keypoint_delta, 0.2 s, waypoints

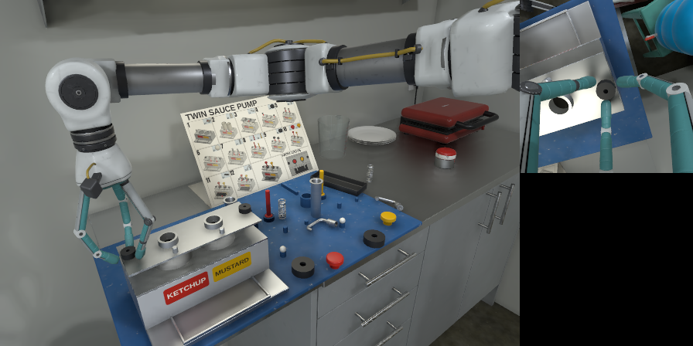R -258 373 481, 0 100 0, -96 0 29, 32, tips 0 -23 199, 19 12 199, -20 11 199. Base. Camera 525, -2 43 90, 100 6 0

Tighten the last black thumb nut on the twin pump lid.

R500500500498500503505500495t500500500i498499500m501500500 B500500501
